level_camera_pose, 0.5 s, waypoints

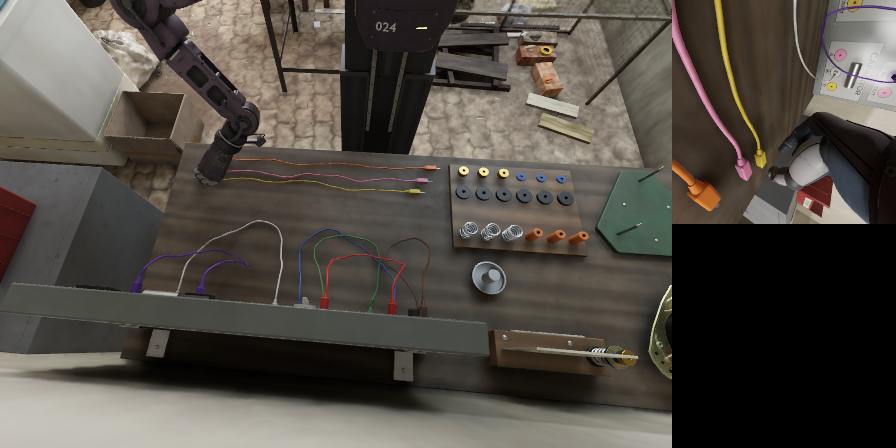R -358 702 414, -77 62 17, -11 13 -99, 11, tips 12 23 104, 13 56 106, 6 37 62, -8 34 55, -18 33 50. Base. Camera 739, -2 93 36, 100 3 0
R410675354423562517489513401011t500500500i500500500m500500500r500500500l500500500 B500500500

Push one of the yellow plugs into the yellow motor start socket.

R410675353423562517489513401011
